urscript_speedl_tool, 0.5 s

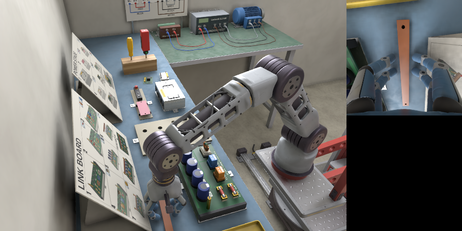R -26 710 444, 0 100 0, -97 0 -23, 34, tips 19 -25 146, 18 25 146, -18 25 147, -18 -25 147. Base. Camera 715, 0 62 79, 100 0 0

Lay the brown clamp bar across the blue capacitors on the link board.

speedl(in_tool([0.000, 0.000, 0.000, 0.00, 0.00, 0.00]), a=5)
rq_move(246)
set_thumb([0.000, 0.018, -0.001])
set_index([0.000, -0.018, -0.002])
set_middle([0.000, -0.016, -0.002])
set_ring([0.000, 0.017, -0.002])
set_base([0.000, 0.000, 0.000])
